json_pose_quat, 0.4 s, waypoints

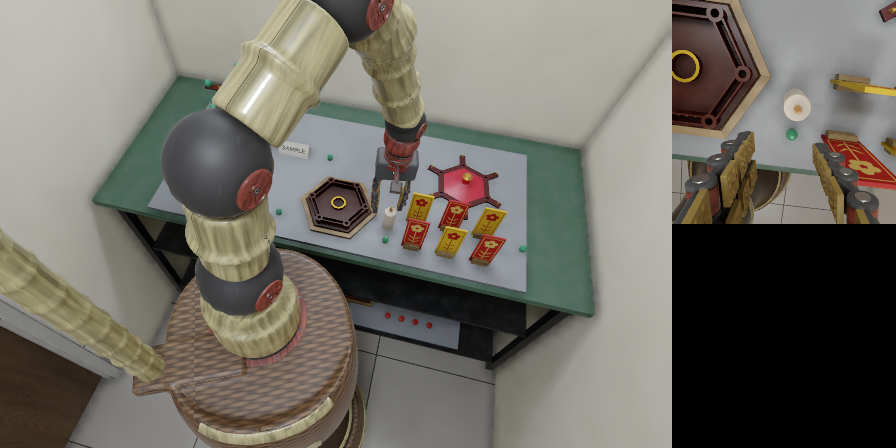R 321 -342 168, 0 0 -100, -26 -97 0, 50. Base. Camera -259 -82 1039, 52 -11 -84, -19 -98 2
{"arm": {"position": [0.321, -0.342, 0.168], "rotation": [0.002, -0.991, 0.130, 0.002], "gripper": 0.050}, "base": [0.000, 0.000, 0.000]}

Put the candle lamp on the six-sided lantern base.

{"arm": {"position": [0.344, -0.364, 0.158], "rotation": [0.002, -0.981, 0.192, 0.002]}}
